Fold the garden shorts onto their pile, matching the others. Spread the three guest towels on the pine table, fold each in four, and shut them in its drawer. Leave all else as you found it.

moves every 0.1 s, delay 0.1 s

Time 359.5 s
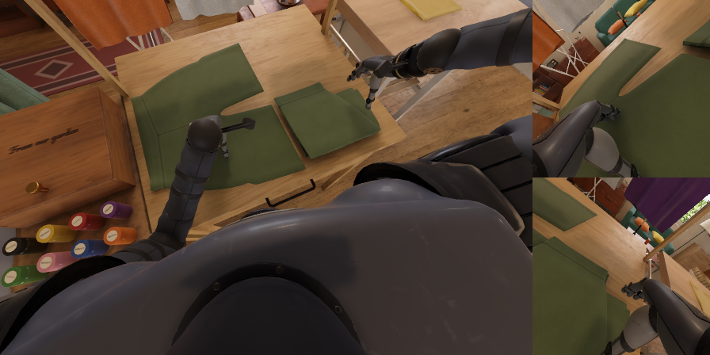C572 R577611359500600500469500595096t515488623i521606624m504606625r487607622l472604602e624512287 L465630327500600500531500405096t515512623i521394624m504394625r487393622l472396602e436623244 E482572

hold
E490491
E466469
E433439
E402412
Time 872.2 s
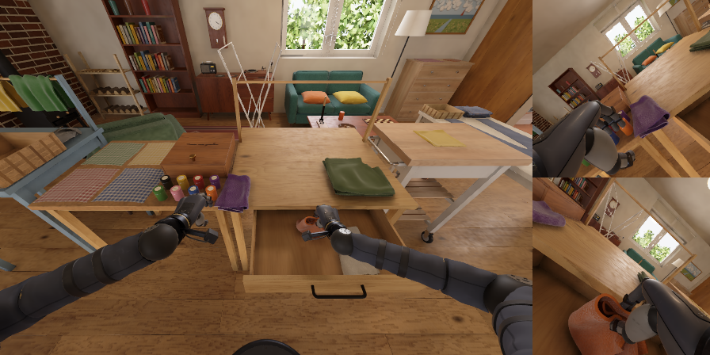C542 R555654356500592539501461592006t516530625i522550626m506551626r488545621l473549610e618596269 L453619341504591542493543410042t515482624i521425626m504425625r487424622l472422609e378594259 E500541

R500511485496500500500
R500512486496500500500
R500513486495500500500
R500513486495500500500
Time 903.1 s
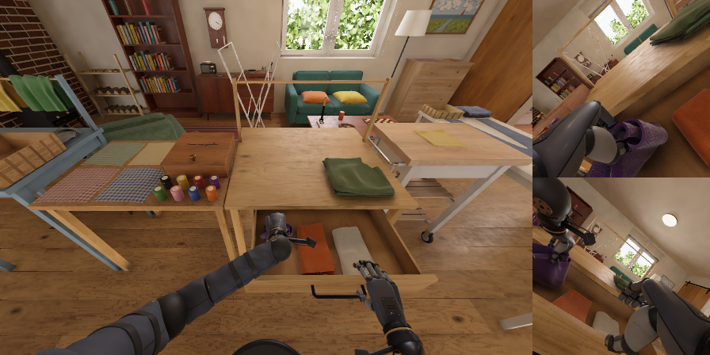C542 R573647298501577564501436577062t515508624i521585625m504585625r487586622l472588609e636579236 L516662351501595532499532405006t515468626i521448626m503447625r488452622l472450609e444627271 E500541

L500513487495500500500
L499512487495500500500
L499513487495500500500
L500513488495500500500
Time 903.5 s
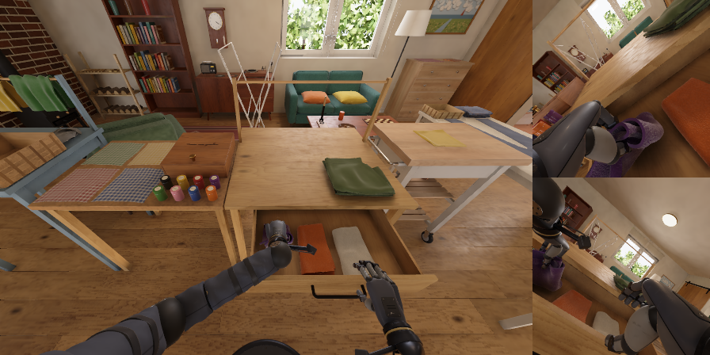C542 R573647298501577564501436577062t515508624i521585625m504585625r487586622l472588609e636579236 L516667345501596526499526404006t515468626i521448626m503447625r488452622l472450609e444628269 E500541

L500512489495500500500
L500512489495500500500
L500512489495500500500
L500512490495500500500
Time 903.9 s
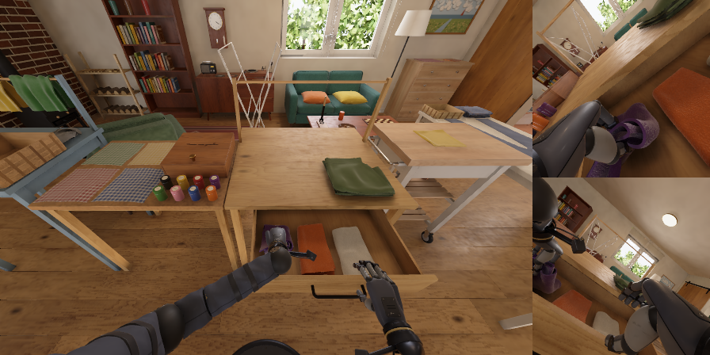C542 R573647298501577564501436577062t515508624i521585625m504585625r487586622l472588609e636579236 L516673339500598519499519402006t515468626i521448626m503447625r488452622l472450609e444629266 E500541

L500512491495500500500
L500511491495500500500
L500510492496500500500
L500509493497500500500
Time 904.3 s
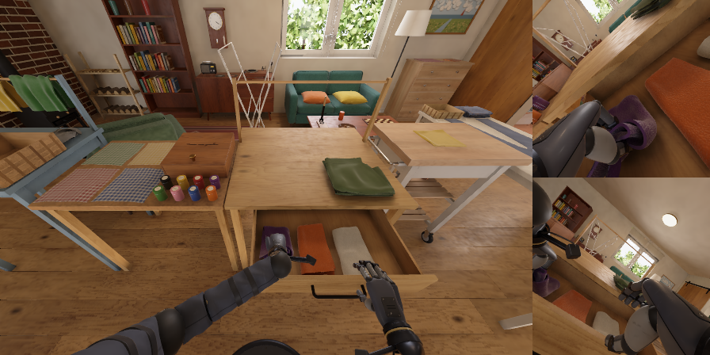C542 R573647298501577564501436577062t515508624i521585625m504585625r487586622l472588609e636579236 L516678335500599512499512401005t515468626i521448626m503447625r488452622l472450609e444630264 E500541

L500507495497500500500
L500505496
L500503498
L500501500499500500500
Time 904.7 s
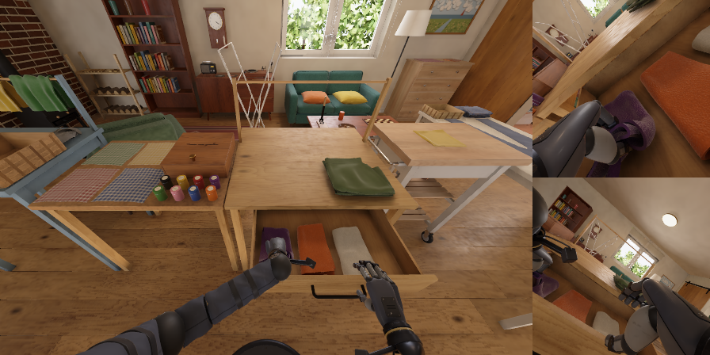C542 R573647298501577564501436577062t515508624i521585625m504585625r487586622l472588609e636579236 L516681333500600509499509400005t515468626i521448626m503447625r488452622l472450609e445630263 E500541

hold
hold
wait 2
L500500499500500500500t505457480
Lt503467487i499514494m501502498r499495501l498495502
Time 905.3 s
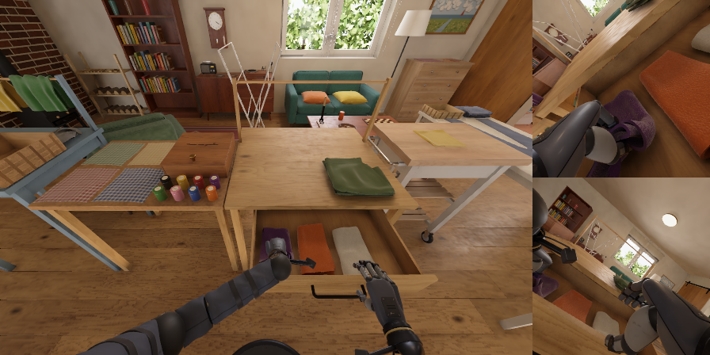C542 R573647298501577564501436577062t515508624i521585625m504585625r487586622l472588609e636579236 L516681333500600509499509400005t515468626i521448626m503447625r488452622l472450609e445630263 E500541

Lt501494496i501491500m500485501r498479502l497481503
Lt500518499i500471500m500473501r499467501l500467501
Lt500526499i500470499m500477500r500468499
Lt500529499i499475497m501483499r502482498l502483498
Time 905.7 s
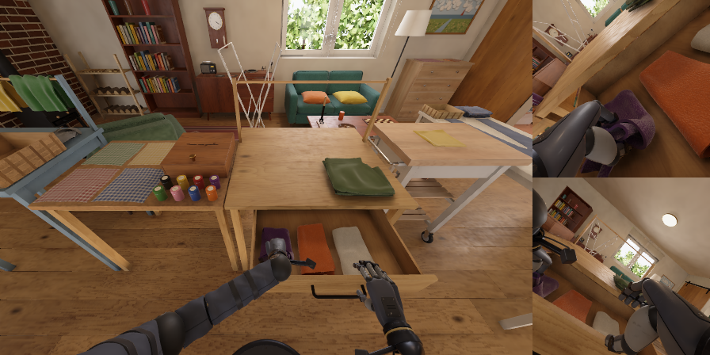C542 R573647298501577564501436577062t515508624i521585625m504585625r487586622l472588609e636579236 L516682333500600509499509400029t515474624i521431627m503428626r486427624l470426612e445630263 E500541

Lt500513499i500489498m500490499r501493498l502491498
Lt500502500i500497500m500494500
hold
hold
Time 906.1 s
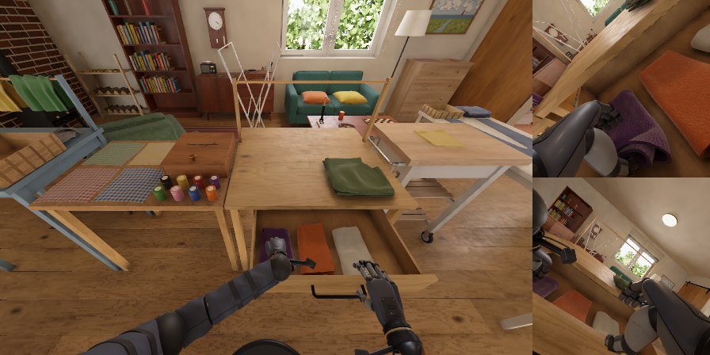C542 R573647298501577564501436577062t515508624i521585625m504585625r487586622l472588609e636579236 L516682333500600509499509400064t515493624i521414625m504415625r487415622l472413610e445630263 E500541

hold
hold
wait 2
L500498500
L500495500
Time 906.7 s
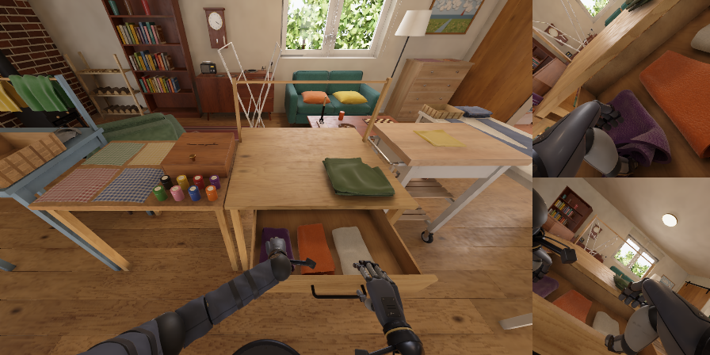C542 R573647298501577564501436577062t515508624i521585625m504585625r487586622l472588609e636579236 L516681333500600509499509400062t515492625i521415626m504415625r487415622l472412610e445630263 E500541

L499493499e497499503
L499491498e496499503
L500490497
L500489496
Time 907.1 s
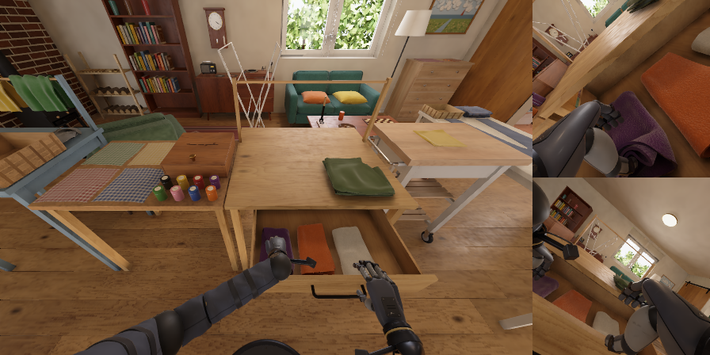C542 R573647298501577564501436577062t515508624i521585625m504585625r487586622l472588609e636579236 L516678332500600509499509400062t515492625i521415626m504415625r487415622l472412610e444630264 E500541

L499488494
L500487494
L500486494
L499484495
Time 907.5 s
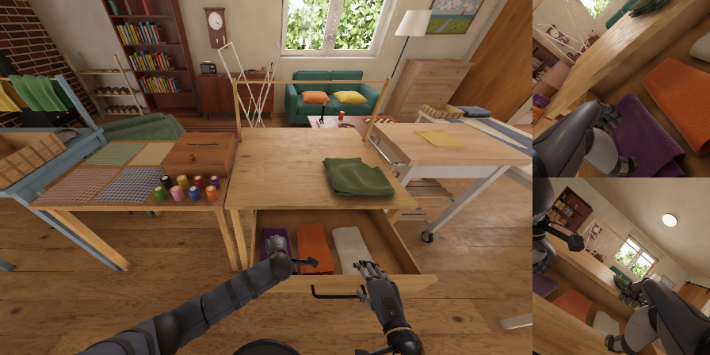C542 R573647298501577564501436577062t515508624i521585625m504585625r487586622l472588609e636578236 L516673330500600509499509400062t515492625i521415626m504415625r487415622l472412610e443630264 E500541

L499481497
L499479498
L499477498
L499476499e499497507
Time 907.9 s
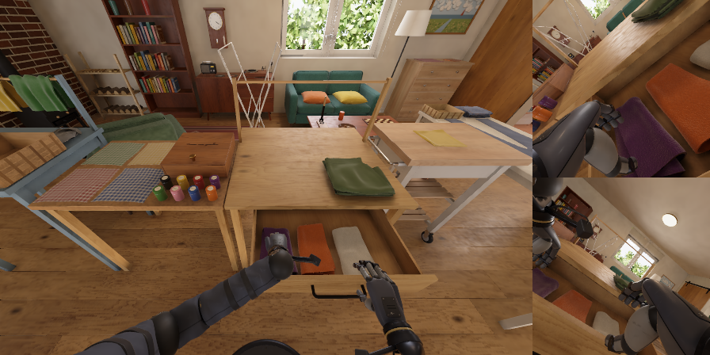C542 R573647298501577564501436577062t515508624i521585625m504585625r487586622l472588609e636578236 L515664328500600509499509400062t515492625i521415626m504415625r487415622l472412610e443630264 E500541

L496477499501500500500e497497508
L492477500
L487477500502500500500
L482477501502500500500
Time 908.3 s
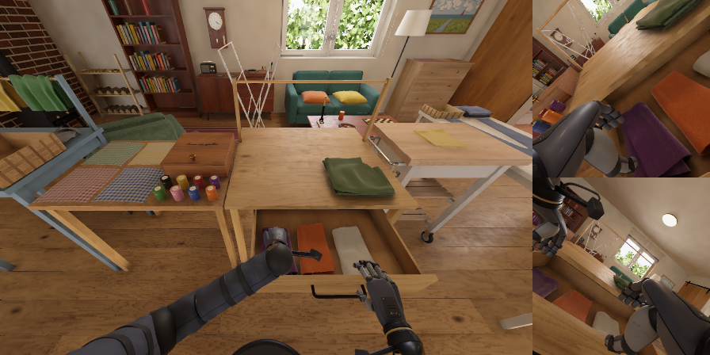C542 R573647298501577564501436577062t515508624i521585625m504585625r487586622l472588609e636578236 L513653328501599510499510401062t515492625i521415626m504415625r487414622l472412610e440629266 E500541

L477478501502500501500
L475478501502500500500
L477482502
L482488502501500500500
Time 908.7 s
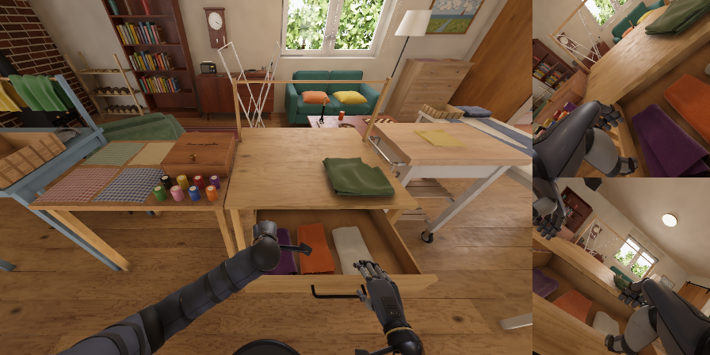C542 R573647298501577564501436577062t515508624i521585625m504585625r487586622l472588609e636578236 L503643329501599513499513401062t515492625i521415626m504415625r487414622l472412610e432628267 E500541

L491494501
L498498500
hold
hold
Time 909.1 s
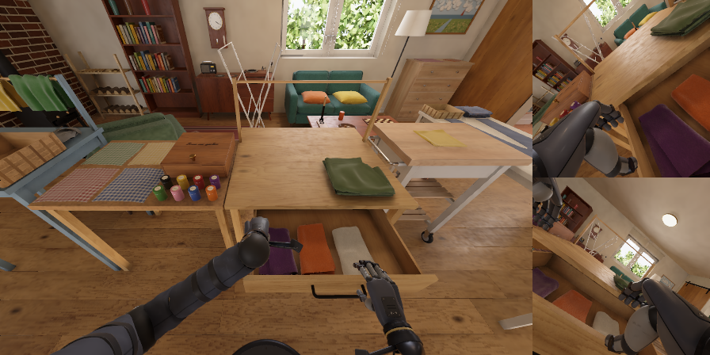C542 R573647298501577564501436577062t515508624i521585625m504585625r487586622l472588609e636578236 L499641329500599514499514401062t515492625i521415626m504415625r487414622l472412610e431628267 E500541

R498502496501500500500t500505500i500495500m500496500r500496500l500496500 L494498499501500500500e492498500
R495504492t500512500i500488500m500488500r500488500l500488500 L486496497502500500500e485497497
R493508488502500500500t500512500i500488500m500488500r500488500l500488500 L479495495503500500500e478498492
R492510486503500500500t500511500i500493500m500490500r500489500l500490500 L474494493504500500500e473497488
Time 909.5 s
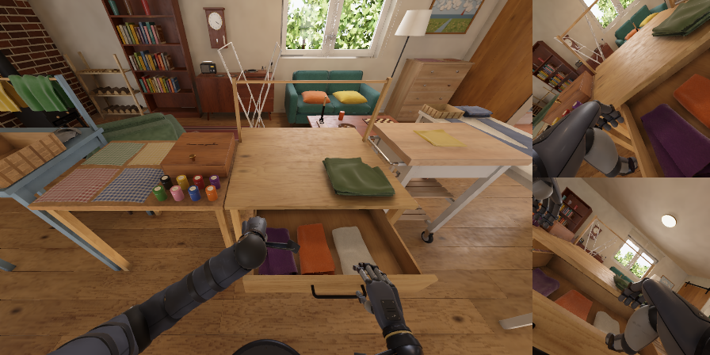C542 R571648295501576565501435576047t515515624i521577625m504578625r487579622l472580609e635582235 L495640329500599516499516401062t515492625i521415626m504415625r487414622l472412610e425627265 E500541

R492511486503500500500t500508499i500496499m500499499 L471495493505500500500e471496486
R492512488502500500500t499500500i500497500m500497500 L471496493505500500500e470495485
R493513491502500500500t500503499i500497500m500498500 L472497493504500500500e470493484
R494514493503500500500t501515496i500491499m500494499 L473498494504500500500e470491483
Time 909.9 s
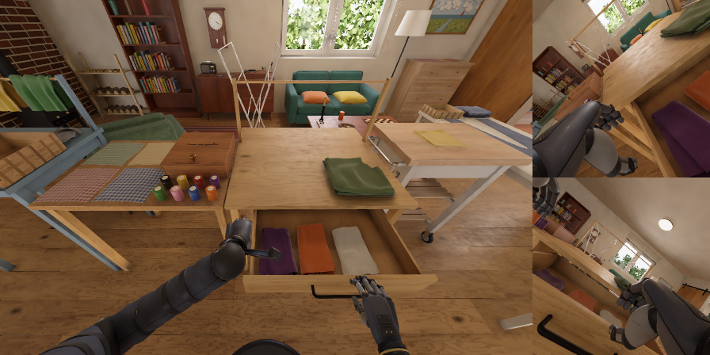C542 R568653290501573568501432573034t515523624i521571625m504572625r488571622l473573609e632589235 L483637326501597523499523403062t515492625i521415626m504415625r487414622l472412610e411624259 E500541

R494515495t500503500i500499500m500499500 L472500494504500501500e470489481
R495516497502500500500t501511498i500494499m500497499e492515504 L472502493504500501500e469488480
R495516497t499491502i500504501m500502501 L471503493505500500500e468485479
R495517498501500500500 L471503494504499500500e469483479
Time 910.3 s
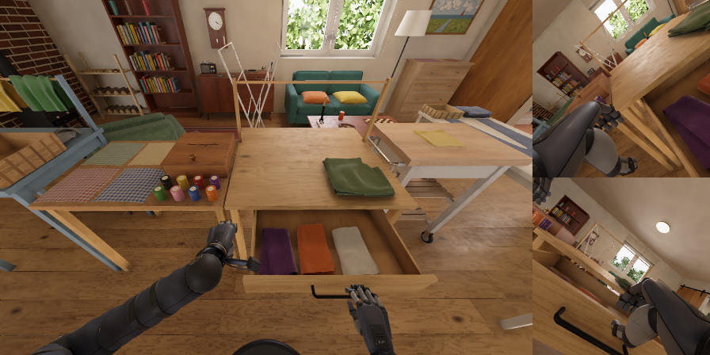C542 R566660288500570571501429570020t516532623i521566625m504568624r488571622l473573609e629596236 L470638323500596529499529404062t515492625i521415626m504415625r487414622l472412610e397619250 E500541

R495518498501500500500 L473504494504500500500e472481480
R496517498502500500500 L474504494504500500500
R498516499502500500500 L476504495504500500500
R498515501 L479504496504500500500
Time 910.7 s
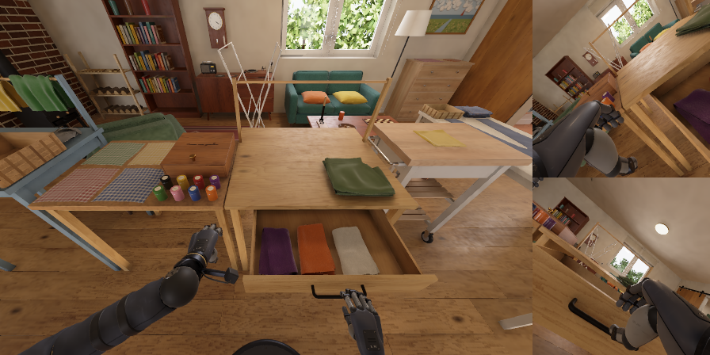C542 R564668287500569573501427569032t515523624i521570625m504570625r488571622l473573609e625602236 L458639321500594535499535406062t515492625i521415626m504415625r487414622l472412610e386610241 E500541

R499514504501500500500 L482505496504500500500
R500512507 L484505497504500500500
R500509508501500500500 L488505498503500500500
R501506507 L492504498502500500500
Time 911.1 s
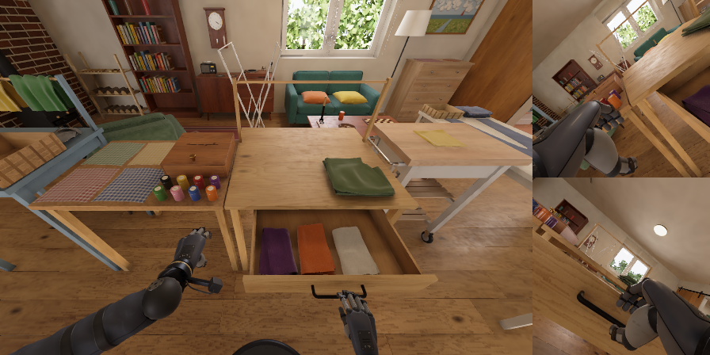C542 R563673289500567574501426567032t515523624i521570625m504570625r488571622l473573609e622605236 L452641320501591541499541409062t515492625i521415626m504415625r487414622l472412610e381605237 E500541

R501503505 L496502499
hold
hold
hold
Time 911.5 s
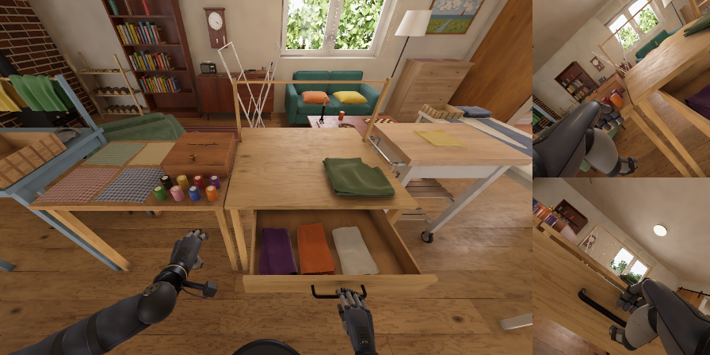C542 R564675291500567574501426567032t515523624i521570625m504570625r488571622l473573609e621606237 L449642320501591542499542409062t515492625i521415626m504415625r487414622l472412610e379603235 E500541

R500501501
R500503503
R499504505
R500505506
R500506506
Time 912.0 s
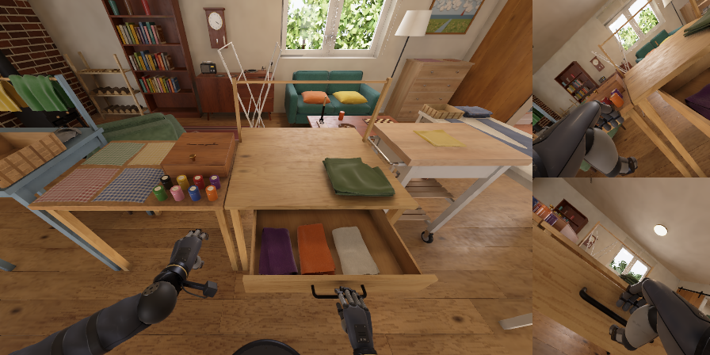C542 R564676293500567574501426567032t515523624i521570625m504570625r488571622l473573609e621607237 L449642320501591542499542409062t515492625i521415626m504415625r487414622l472412610e379603235 E500541

R500506506
R500505505
R500504504
hold
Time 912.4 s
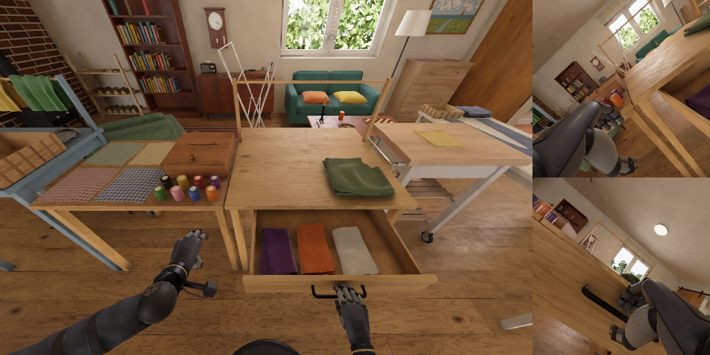C542 R564679296500567574501426567032t515523624i521570625m504570625r488571622l473573609e619608238 L449642320501591542499542409062t515492625i521415626m504415625r487414622l472412610e379603235 E500541

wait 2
Rt500505500i500495500m500495500r500495500l500495500
hold
Ri500495500m500495500r500495500l500495500
Rt500503500i500494500m500495500r500495500l500495500
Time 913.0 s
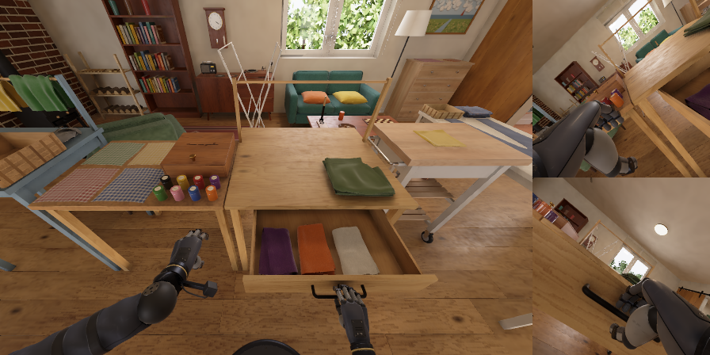C542 R564679296500567574501426567024t515527624i521566626m504566625r488566622l473569609e619608238 L449642320501591542499542409062t515492625i521415626m504415625r487414622l472412610e379603235 E500541

Rt500503500i500495500m500495500r500495500l500495500
Ri500494500m500495500r500495500l500494500
Rt500503501i500494500m500495500r500495500l500494500
Rt500503501i500494500m500495500r500495500l500494500
